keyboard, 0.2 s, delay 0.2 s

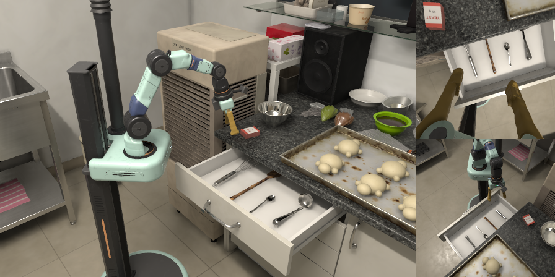R 85 633 1194, 25 97 3, 17 -1 -99, 82. Camera 1593, 0 50 87, 100 0 0

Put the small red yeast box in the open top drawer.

> d14 f20 w41 i1 q3 l3
